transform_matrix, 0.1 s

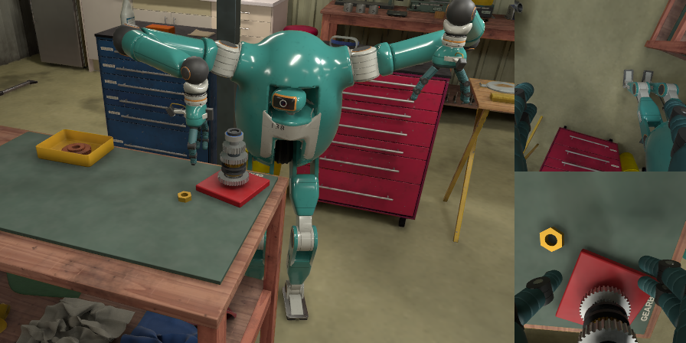R 425 -287 121, -1 1 -100, -99 12 1, 77, tips 0 -48 145, 12 46 146, -12 47 146. L 327 404 278, -1 0 -100, 0 -100 0, 126, tips 0 75 145, 12 -74 147, -12 -74 147. Base. Camera 1592 -148 698, -88 2 -48, 0 100 4
right matrix: -0.117 -0.993 -0.006 0.425 -0.993 0.117 0.007 -0.287 -0.006 0.006 -1.000 0.121; gripper: 0.077; thumb: 0.000 -0.048 0.145; index: 0.012 0.046 0.146; middle: -0.012 0.047 0.146
left matrix: 1.000 0.000 -0.007 0.327 0.000 -1.000 0.001 0.404 -0.007 -0.001 -1.000 0.278; gripper: 0.126; thumb: 0.000 0.075 0.145; index: 0.012 -0.074 0.147; middle: -0.012 -0.074 0.147
base: 0.000 0.000 0.000

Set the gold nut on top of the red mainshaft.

right matrix: 0.247 -0.969 0.004 0.460 -0.969 -0.247 0.000 -0.302 0.001 -0.004 -1.000 0.096; index: 0.012 0.047 0.146
left matrix: 1.000 0.000 -0.007 0.327 0.000 -1.000 0.001 0.404 -0.007 -0.001 -1.000 0.279
